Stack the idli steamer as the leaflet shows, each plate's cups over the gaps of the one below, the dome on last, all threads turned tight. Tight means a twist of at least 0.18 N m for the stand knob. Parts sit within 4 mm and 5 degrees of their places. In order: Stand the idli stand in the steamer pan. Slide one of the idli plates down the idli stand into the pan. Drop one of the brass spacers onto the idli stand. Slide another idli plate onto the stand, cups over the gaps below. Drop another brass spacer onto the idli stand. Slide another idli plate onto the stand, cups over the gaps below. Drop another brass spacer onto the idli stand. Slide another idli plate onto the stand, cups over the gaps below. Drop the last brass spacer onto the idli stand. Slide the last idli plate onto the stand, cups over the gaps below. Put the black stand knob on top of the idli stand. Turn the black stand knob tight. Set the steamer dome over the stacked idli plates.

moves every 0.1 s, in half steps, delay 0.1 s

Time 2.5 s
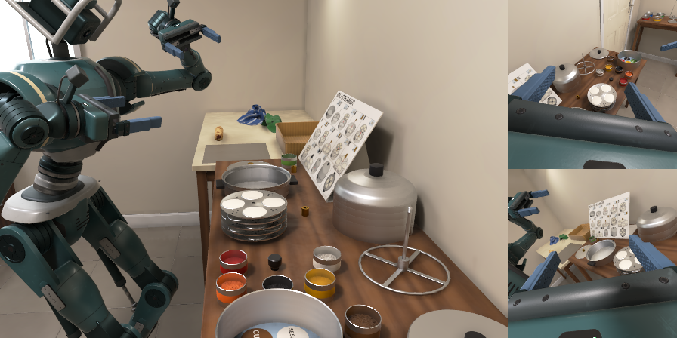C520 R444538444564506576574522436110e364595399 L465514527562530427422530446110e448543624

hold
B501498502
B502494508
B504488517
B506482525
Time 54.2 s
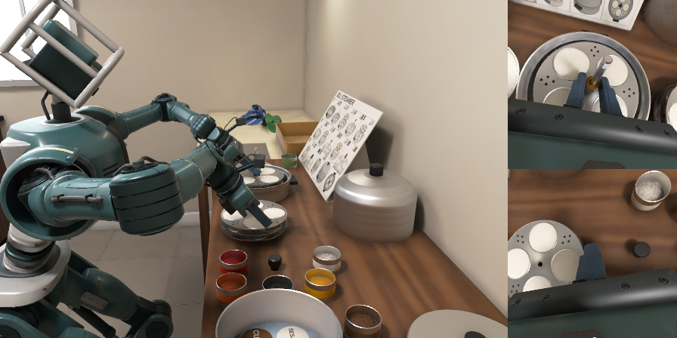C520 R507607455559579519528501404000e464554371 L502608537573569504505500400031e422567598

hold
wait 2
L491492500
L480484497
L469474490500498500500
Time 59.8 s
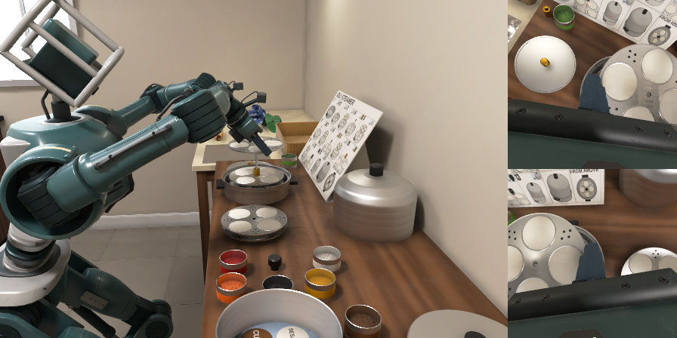C520 R509584517558579521532501405000e475539431 L495586560557580520532501405000e413560601

hold
R499500503 L501500497
hold
R497502502 L500504496
R497506502 L500506496
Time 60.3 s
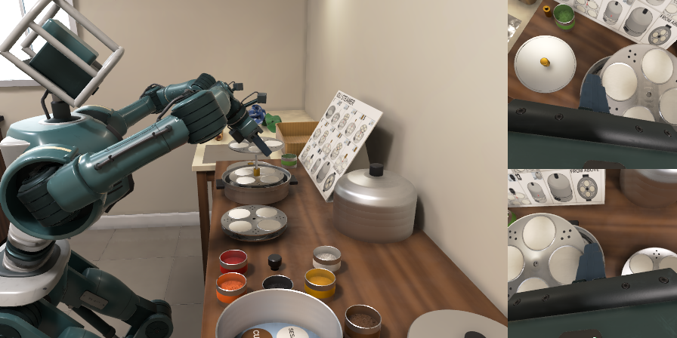C520 R509584517558579521532502405000e475539430 L495587560557580520532501405000e413560601

R498510501 L500508496
R499510503 L501512497
R497510504 L501510497
R497508504 L501506497
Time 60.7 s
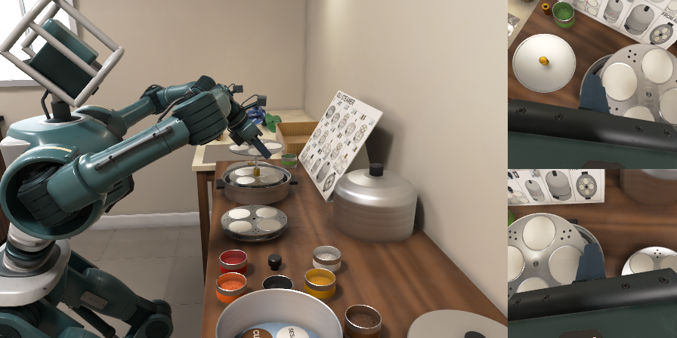C520 R509587517558579521532502405000e475540430 L495589560557580520532502405000e413561602

L500504496
hold
hold
hold
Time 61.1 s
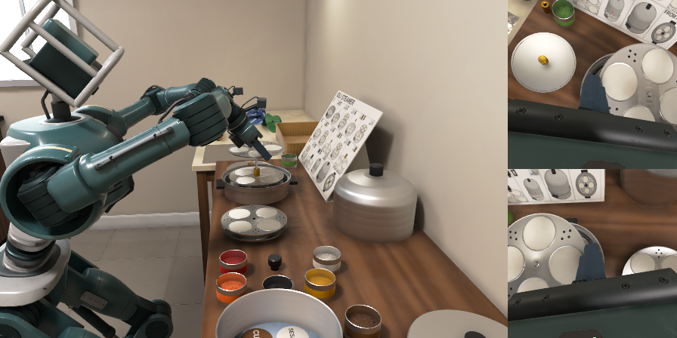C520 R509588517558579521532502405000e476541430 L495590560557580520532502405000e413561602

R497512504 L501510497
R497526504 L501524497
R499544503 L503544496
R498556501 L503556496
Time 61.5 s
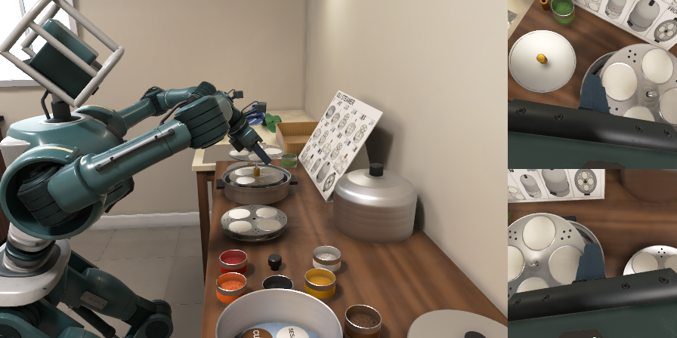C520 R509593517558579521532502405000e477543431 L495595560557580520532502405000e412563602

R497552502 L500552496
R497538504 L498540497
R499524503 L501524497
R499512503 L501512497
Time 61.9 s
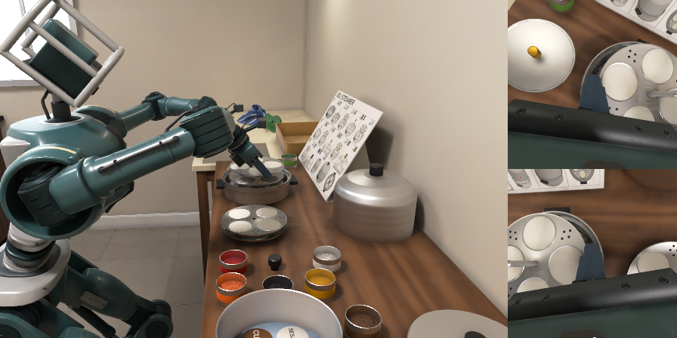C520 R509602517558579521532502405000e478547431 L495605560557580520532501405000e412567603

R500504500 L500504500
R498500497 L498500501
R502500495 L497498504
R503500494 L498500505
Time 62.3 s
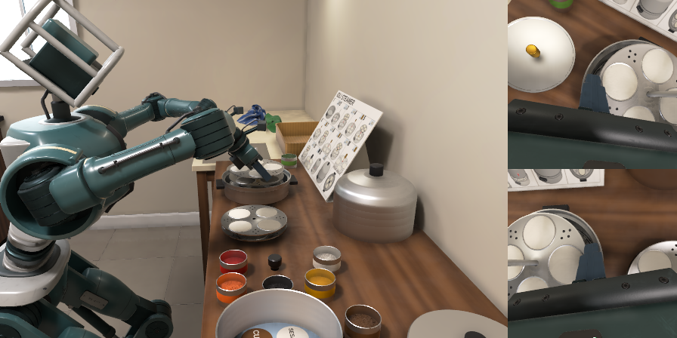C520 R509603516558579522533502406000e478548430 L494605560557580520531501405000e411567603

L498500505
L499500503
hold
hold
R501490497 L499492503
